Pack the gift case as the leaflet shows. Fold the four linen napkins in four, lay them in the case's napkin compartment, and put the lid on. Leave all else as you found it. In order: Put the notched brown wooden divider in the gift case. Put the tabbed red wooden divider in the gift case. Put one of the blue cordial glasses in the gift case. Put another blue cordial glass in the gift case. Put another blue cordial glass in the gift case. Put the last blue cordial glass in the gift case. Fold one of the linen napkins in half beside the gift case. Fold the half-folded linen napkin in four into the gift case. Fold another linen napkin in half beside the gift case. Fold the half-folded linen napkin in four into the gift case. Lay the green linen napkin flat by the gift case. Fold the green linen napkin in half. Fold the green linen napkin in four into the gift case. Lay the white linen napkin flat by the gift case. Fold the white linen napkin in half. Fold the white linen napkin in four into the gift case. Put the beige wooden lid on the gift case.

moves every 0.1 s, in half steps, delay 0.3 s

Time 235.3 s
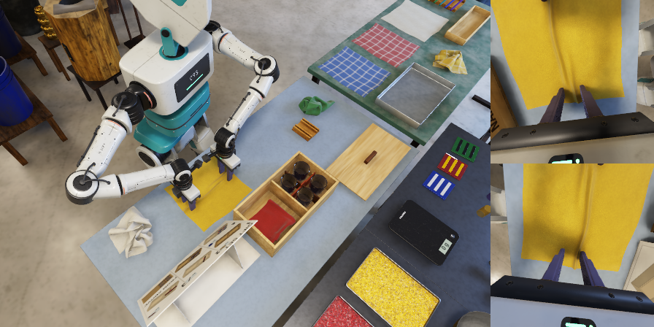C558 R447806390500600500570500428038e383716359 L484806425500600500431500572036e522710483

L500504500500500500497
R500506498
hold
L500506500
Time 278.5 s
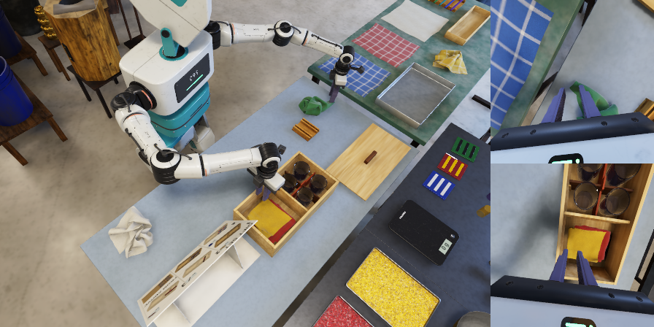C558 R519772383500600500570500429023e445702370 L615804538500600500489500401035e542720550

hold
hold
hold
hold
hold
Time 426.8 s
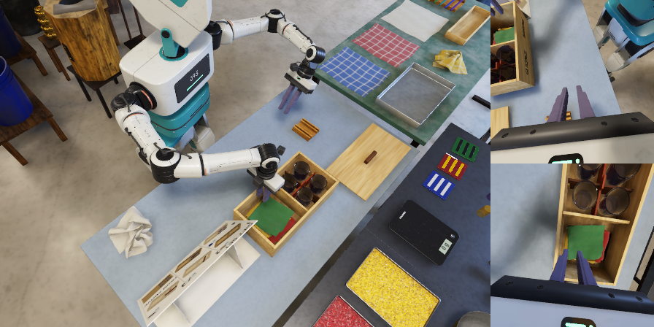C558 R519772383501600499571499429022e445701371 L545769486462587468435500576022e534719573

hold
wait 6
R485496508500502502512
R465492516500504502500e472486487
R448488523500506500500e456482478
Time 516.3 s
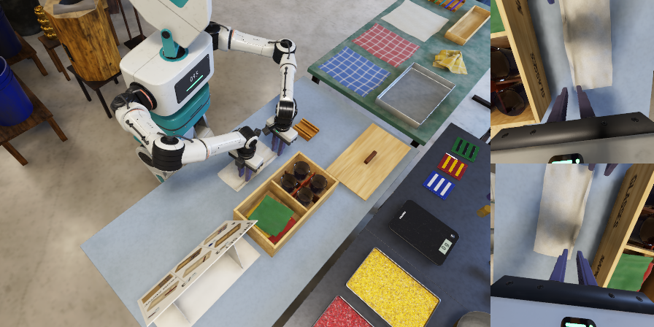C558 R503790415500600500581500442022e447692375 L539791448500600500429500571022e542719524

R502494520500478500500 L517480528
R502494522500478500500 L517478528
R502492522500478500500 L517478528
R502492522500480500500 L517478528
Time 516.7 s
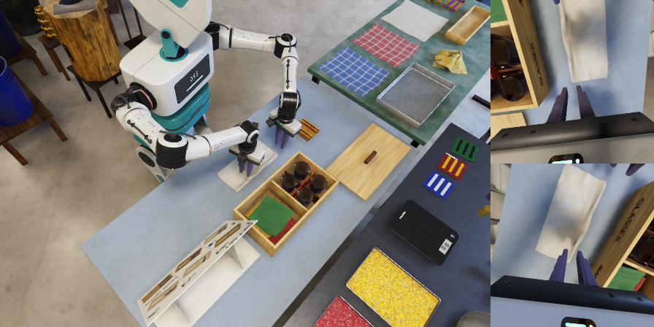C558 R504789420500600500590500456022e450692377 L543786454500600499429501570022e543717531

R504494522500480500500 L517480528
R504494522500478500500 L517480530
R504494522500478500500 L519478530
R502494522500480500500 L517478528500498500500
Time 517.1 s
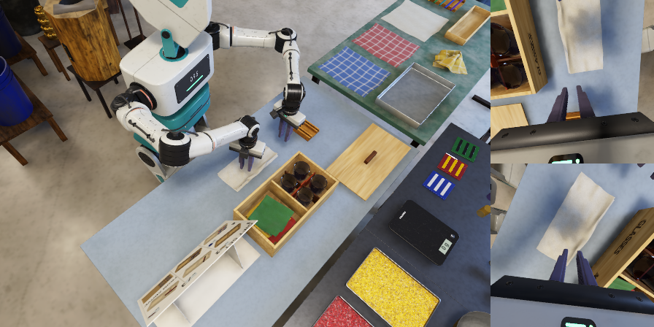C558 R505787424500600500596500471022e452692379 L547781460500600499429501570022e543715537

R502494522500480500500 L517478528
R502492522502478500500 L517478528
R504492522502478502500e511494513 L517480526e496484523
R504494518500480502500e511494513 L517482524
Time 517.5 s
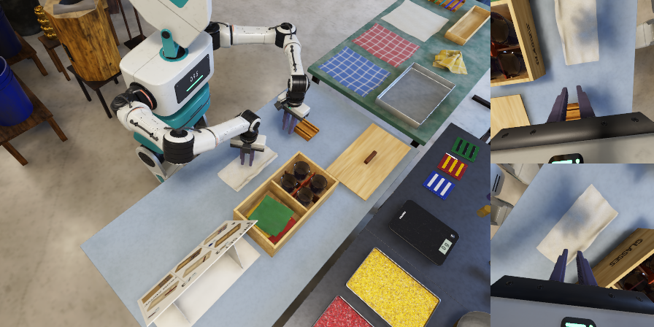C558 R506786429501600500599499486022e454692381 L550776467500600499428501570022e543713543

R504496516500484500500 L514484523
R501498514500488498500 L510488517
R501498508500492500500 L505490512
R500498504500496500500
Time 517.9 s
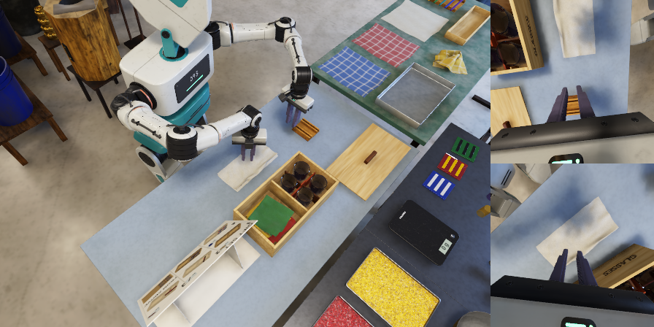C558 R506784433500600500600500502022e456691384 L554772473500600499428501570022e543711548

L502500502
hold
hold
L500500500
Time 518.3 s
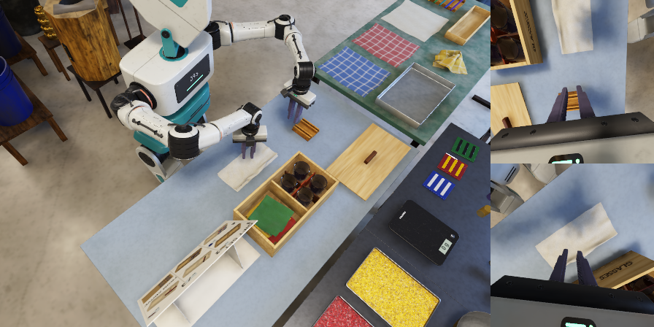C558 R506784435500600500600500507022e457691384 L555770475500600499428501570022e542710549

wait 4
R500500500500498500536
R500502502500494500500
R500506502500492500500
R502508502500490500500
R502508502500488500500
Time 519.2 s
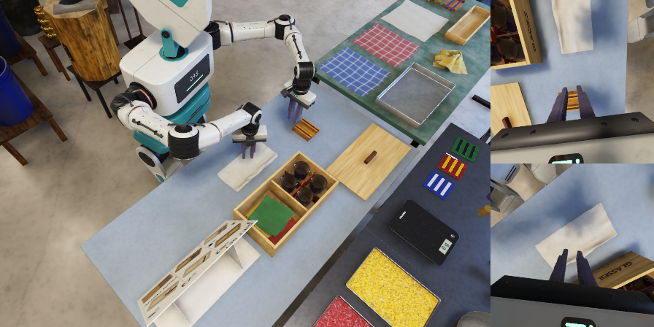C558 R506784435500600500600500509025e457691384 L555770475500600500428501570022e542710549

R500506504500488500500
R500506504500488500500
R500508504500486500500
R502508504500486500500
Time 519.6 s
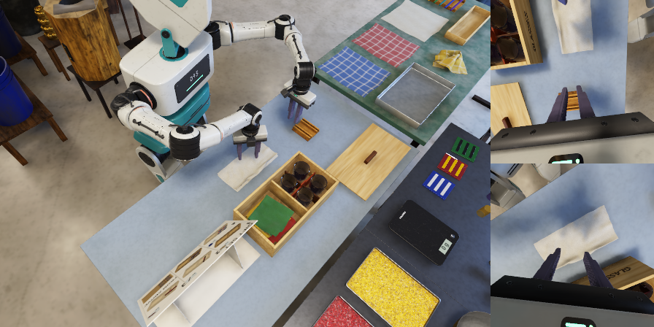C558 R507786436500600500598500517058e458693384 L555770475500600500428501570022e542710549

R502508504500486500500
R502508502500486500500
R500508502500488500500
R500508502500488500500
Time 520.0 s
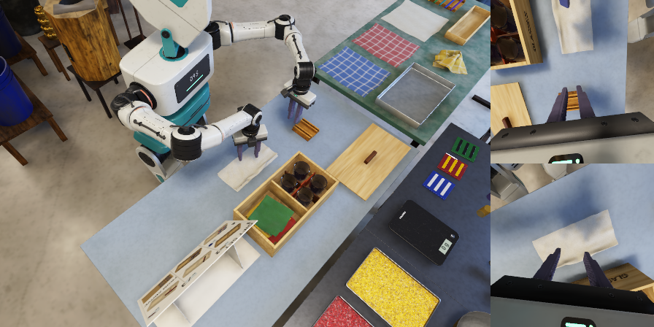C558 R507787436500600500596500528058e459694385 L555770475500600500428501570022e542710549

R502508504500486500500
R502508504500486500500
R502508502500488500500
R500508502500488500500
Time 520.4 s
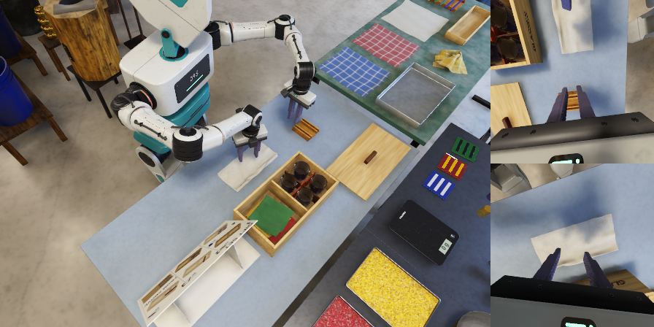C558 R507789437500600500593500537058e459696385 L555770475500600500428501570022e542710549

R500508502500488500500
R502508504500486500500
R502508504500486500500
R500508504500486500500
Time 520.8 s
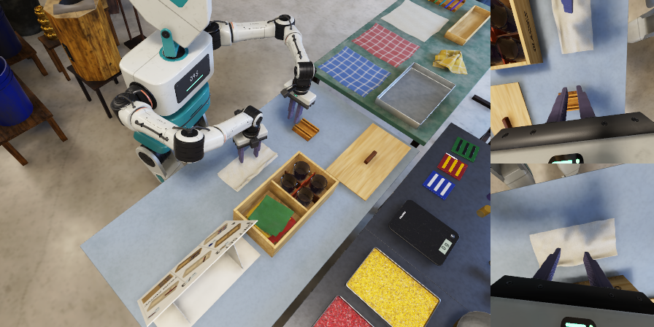C558 R507791438500600500589500546058e460697385 L555770475500600500428501570022e542710549

R500508504500488500500
R500508502500488500500
R502508502500486500500
R502508502500486500500
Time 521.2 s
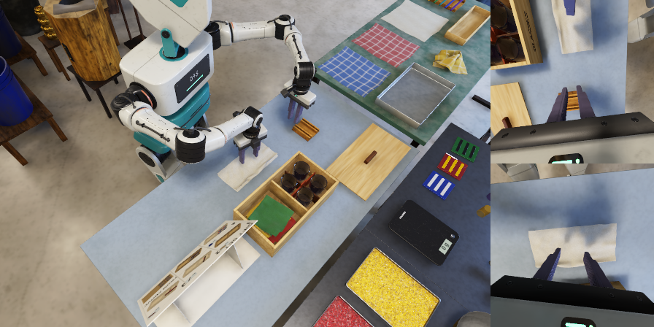C558 R508793438500600500584500555058e461699386 L555770475500600500428501570022e542710549

R502510504500488500500
R502512502500488498500
R500518502500488498500
R498524500500490500500
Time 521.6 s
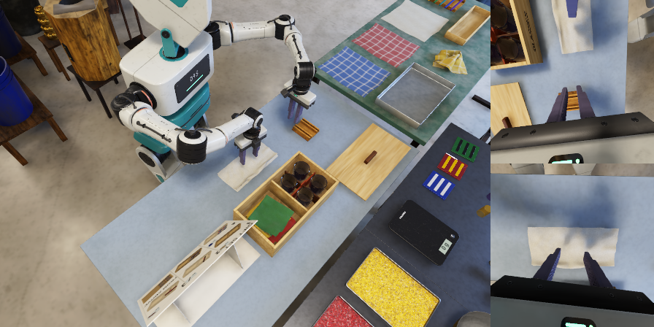C558 R508795439500600500578500563058e462700386 L555770475500600500428501570022e542710549

R500528500500492500500
R502528500500494500500
R500528500500496500500e507508507
R500522500500496500500e507506507
